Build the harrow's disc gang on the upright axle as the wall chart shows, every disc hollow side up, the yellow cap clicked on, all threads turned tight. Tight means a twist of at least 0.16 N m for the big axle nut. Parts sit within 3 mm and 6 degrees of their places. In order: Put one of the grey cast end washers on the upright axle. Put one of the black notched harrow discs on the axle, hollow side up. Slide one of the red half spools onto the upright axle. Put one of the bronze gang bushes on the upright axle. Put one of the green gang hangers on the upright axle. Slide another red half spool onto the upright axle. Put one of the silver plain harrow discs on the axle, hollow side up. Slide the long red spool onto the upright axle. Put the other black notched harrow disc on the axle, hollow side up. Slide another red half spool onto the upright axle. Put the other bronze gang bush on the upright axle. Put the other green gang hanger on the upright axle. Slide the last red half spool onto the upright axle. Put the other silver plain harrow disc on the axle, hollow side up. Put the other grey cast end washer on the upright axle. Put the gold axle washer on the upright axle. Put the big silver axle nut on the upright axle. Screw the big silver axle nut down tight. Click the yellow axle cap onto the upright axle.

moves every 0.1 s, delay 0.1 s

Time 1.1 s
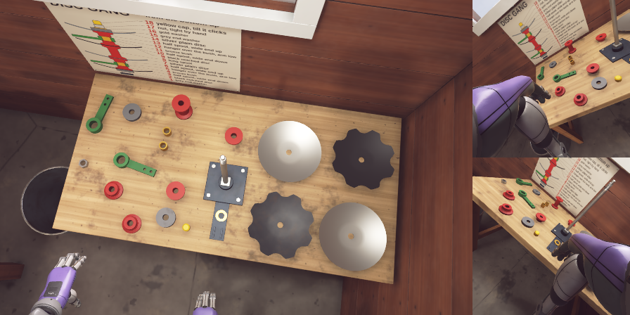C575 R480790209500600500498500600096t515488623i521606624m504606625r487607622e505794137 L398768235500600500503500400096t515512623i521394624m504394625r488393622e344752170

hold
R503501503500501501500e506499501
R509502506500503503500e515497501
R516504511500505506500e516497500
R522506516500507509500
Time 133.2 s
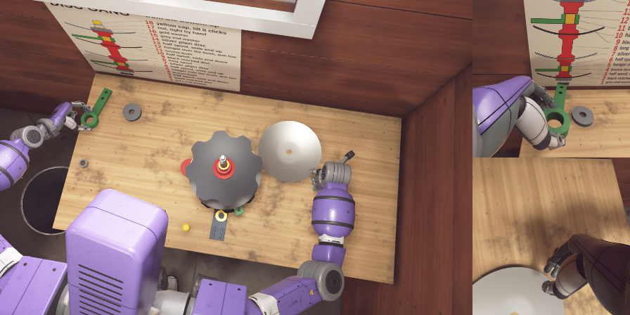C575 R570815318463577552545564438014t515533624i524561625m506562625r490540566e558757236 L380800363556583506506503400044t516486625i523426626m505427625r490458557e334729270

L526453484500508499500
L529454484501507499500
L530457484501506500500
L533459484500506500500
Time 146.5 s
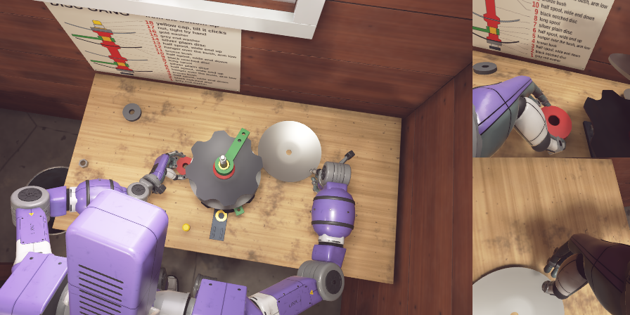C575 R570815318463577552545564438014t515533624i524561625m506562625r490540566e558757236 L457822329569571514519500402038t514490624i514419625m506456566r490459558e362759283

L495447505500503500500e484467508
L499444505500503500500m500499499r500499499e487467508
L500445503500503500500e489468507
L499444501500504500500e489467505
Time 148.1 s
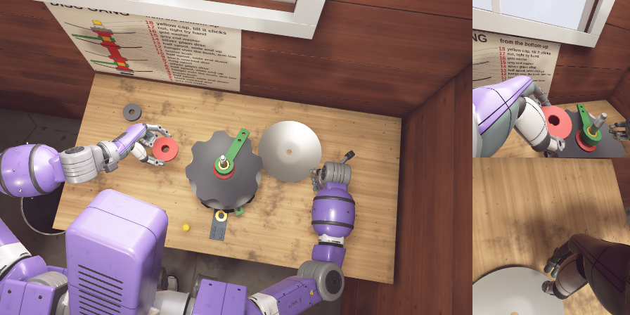C575 R570815318463577552545564438014t515533624i524561625m506562625r490540566e558757236 L458736319569571486481500402038t514491624i514419625m506455563r490457556e346708286

L539496496500505500500e533495523
L538501495500504500500e534497521
L539503495500503499500e534497519
L537504494500502499500
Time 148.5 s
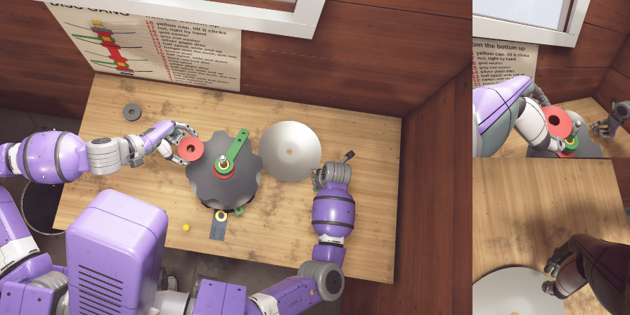C575 R570815318463577552545564438014t515533624i524561625m506562625r490540566e558757236 L478733318567571479471499404038t514491624i514419625m506455563r490457556e365704298

L535503494501502500500
L529502496500502500500
L520501497
L509500498
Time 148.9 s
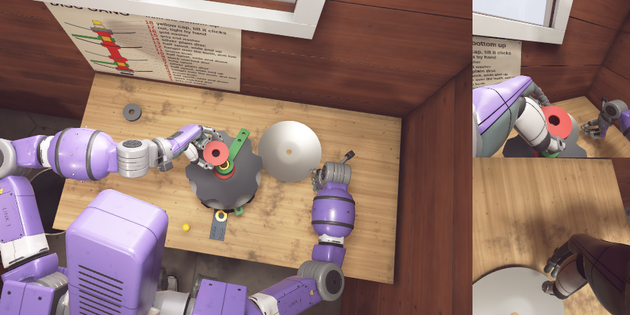C575 R570815318463577552545564438014t515533624i524561625m506562625r490540566e558757236 L492735315566571477468499405038t514491624i514419625m506455563r490457556e377705303

hold
L500499500
hold
R500501500 L500500500t503467494i504533492
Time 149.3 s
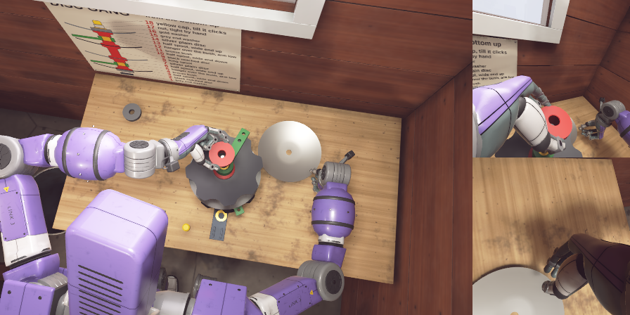C575 R570815318463577552545564438014t515533624i524561625m506562625r490540566e558757236 L494735315567571477468499405038t514491624i514419625m506455563r490457556e378705303

R500508500501500501500 L500505500t504461491i505537489
R499517501502500502500 L500510501500501499500t504460491i505538489
R498525502503500502500 L501513501
R498528503504500503500 L500514501i506538489e501508501
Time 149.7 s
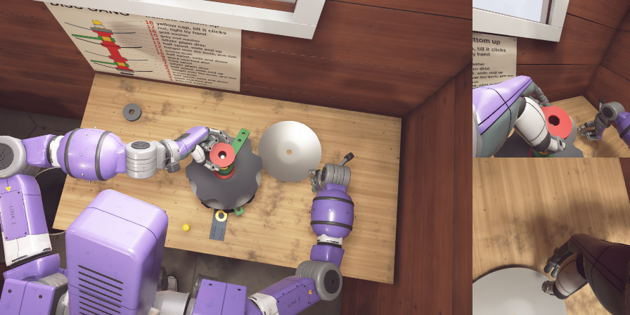C575 R570820318461575554544566439014t515533624i524561625m506562625r490540566e557758236 L494738315567570476467500406038t514491624i513420625m506455563r490457556e378707303

R496523506506500504500 L500516500e501509501
R493515509507500504500 L500518499e501512501
R491508513506500503500 L499522500e500515501
R489504514504500503500t500497500i500503500m500503500 L499526500e500516500
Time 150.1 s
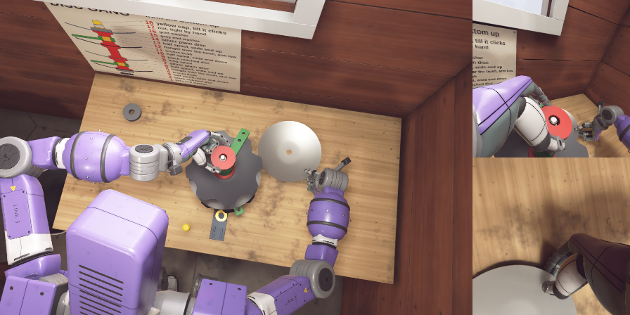C575 R567829323457567560540574446013t515533624i524561625m506559624r490540566e553763238 L494747315567570476467500406038t514491624i515420625m506455563r490457556e378713304

R490501513506500504500t500496500m500507501 L500523500e501515500
R490499512509500506500i500503500m500509501 L501516500e501511500
R492498508511500509500m500507501 L500514500e501511500
R494495507513500510500m500508502 L501508500t504469495i503530493e500506500
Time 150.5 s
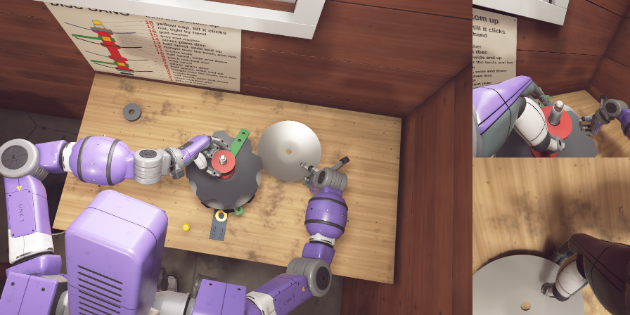C575 R564827327453559566534581453020t515529624i524564625m506563624r490540566e552764238 L494755315567570476467500406038t513490624i515420625m506455563r490457556e378718304

R496496505512500509500 L500506500t502489499i501510499e500503500
R497497503509500506500t500503500i500499500 L500502500t500501500i500499500
R498497502506500503500t500505500m500501500 Lt499501500i500499500
Rm500499500 Lt499502500i500499500
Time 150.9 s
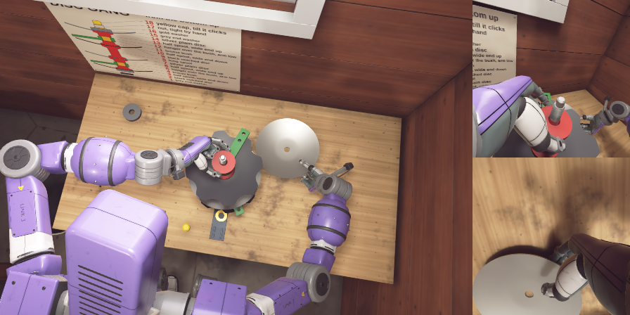C575 R563825329447543573525590465023t515530624i524568626m506569626r490540566e551766235 L494757315567570476467500406041t514492624i515418625m506455563r490457556e378720304

Rt500504500 Lt500502500i500498500
Rt500504500 Lt500505500i500495500m500500502r500501502
Lt501508500i500489500m500501506r500501505
R500499501t500503500 Lt501508500i500490500r500501505
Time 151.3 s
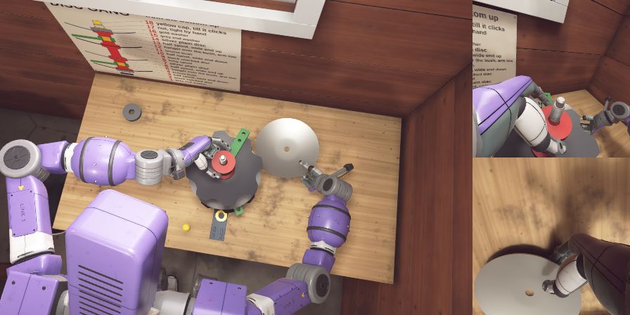C575 R562825329447542573525591466018t515535624i524568626m506569626r490540566e551766234 L494757315567570476467500406046t514496624i515414625m506455564r490458557e378720304

Rt500503500 Lt501505500m500500506r500501506
Rt500503500 Lt501501500m500500506r500501505
Rt500503500 Lm500500505r500501504
Rt500503500
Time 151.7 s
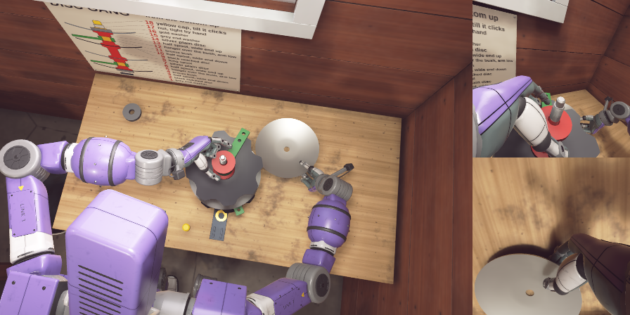C575 R563825329447542574525591466015t515539624i524568626m506569626r490540566e551766234 L494757315567570476467500406056t515502624i515405625m506456572r490459564e378720304

Rt500503500
Lm500500501r500500501
Rt501506497i499493498m500495498r500500499
Rt502516493i498488497m500489496r500500497
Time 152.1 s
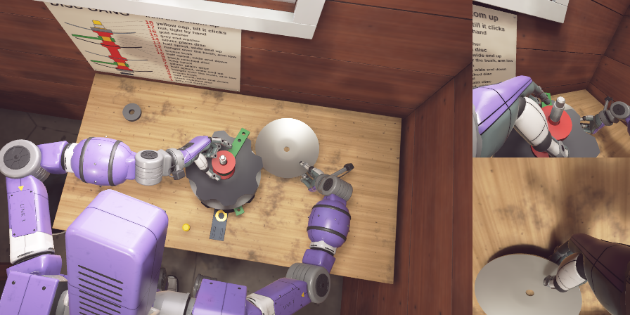C575 R563825329447542574525591466012t515542624i524568626m506569626r490540566e551766234 L494757315567570476467500406055t515501624i515405625m506456574r490460566e378720304

Rt503526485i497482494m499484493
Rt503526485i497483494m499485493r500500497
R500499500501500501500i498484494m499486494r500500497 L498498500
R500496500505500504500 L493493502
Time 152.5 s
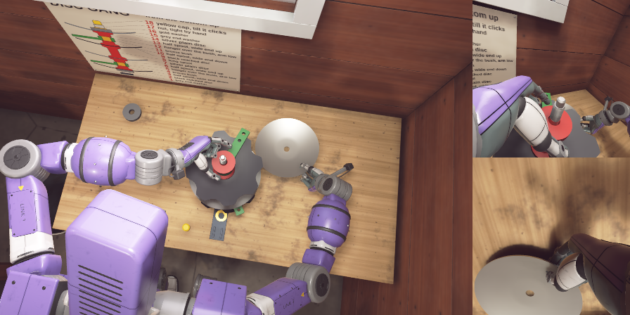C575 R562825329447542574525591466000t516550620i523563625m506563624r490540562e551766234 L494757315567570476467500406055t515501624i515405625m506456574r490459566e378720304

R500493499509500507500t504523486i498483494r500500497 L486486505t500501500i500499500
R500491499512500509500r500501497 L477480508
R500490499514500510500 L469479511500499500500
R501489499516500511500 L460486515500497501500e466483484
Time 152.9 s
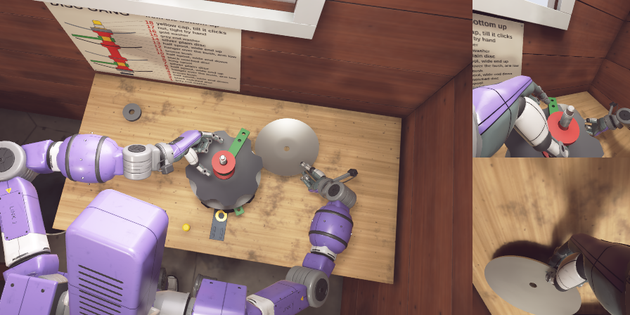C575 R562822329443525578515597479000t516549621i523563625m506563624r490541559e551768232 L486750318567570477467500405057t515502624i515404625m506456574r490459566e372716302

R502486499516500512500t504526484i498484494r500501498 L455497519500495501500
R504479501515499512500 L458513520500491501500
R508469503515498511500 L460526521500488502500
R513455505511497507500m500482493r500501499 L464531520501488503500
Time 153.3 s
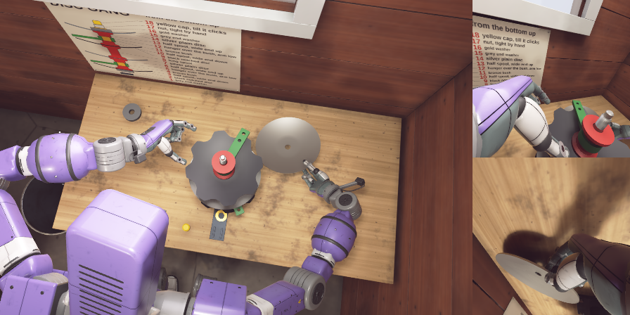C575 R564812329440496580497600502003t516547622i523565625m506566624r490542557e549770231 L466754328568572486480499402057t515502624i515404625m506456574r490459566e355716293

R518448505506495504500 L464532519501487503500e481516486
R520445507504494503500 L463532520500486502500e483514486
R519446506503494503500 L463533521500486502500e486514487
R515446505503494503500 L464533520500486503500e487513488
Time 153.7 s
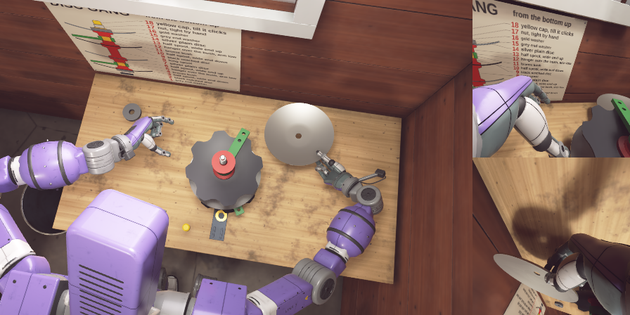C575 R572790332434492575494600505003t517547622i524565625m507566625r490543556e555760237 L450768338567574499500499400057t515502624i515404625m506456574r490459566e347722287

R512443505504494503500 L463533520500486503500
R506444504504494503500 L464531520500487502500
R501443502503494502500 L464532521500487502500
R495444501503493502500 L465532520500487502500
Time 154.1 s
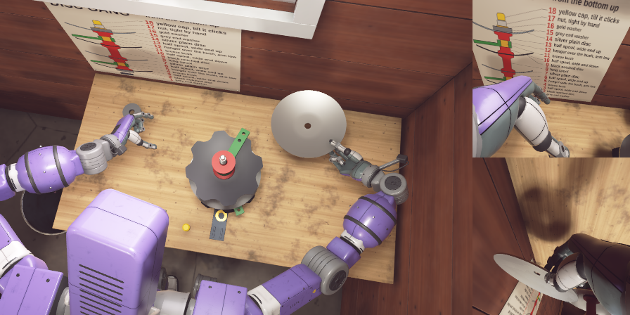C575 R575769333428490569492599506003t517547622i524564625m507566625r490543556e559751243 L436781346564576511517499402057t515502624i515404625m506456574r490459566e344727283

R490444500503493503500 L464532520500486503500e498511495
R485444499504494503500 L463532521500486503500e500510497
R481446497503494503500 L463532521499486502500e502511499
R478451495503494504500 L465532520499486502500e503512500
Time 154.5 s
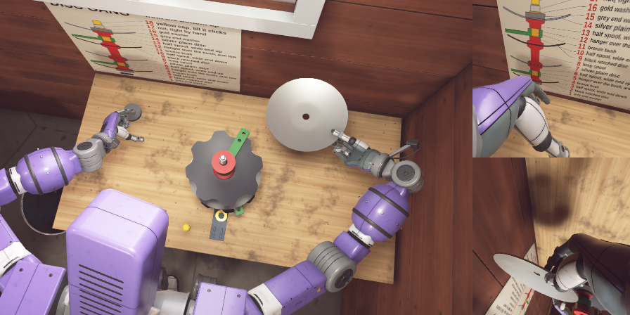C575 R570746333422489562491599507003t517547622i524564625m507566625r490543556e561743245 L420795356558579523537500407057t515502624i515404625m506456574r490459566e343732281

R474457493503494504500 L466531520500486503500e505513501
R469467488503495503500e503506488 L465531520499487503500e507513502
R466479484503496503500e503513481 L467529519499487502500e508512503
R464490481502497503500 L470527517499488501500
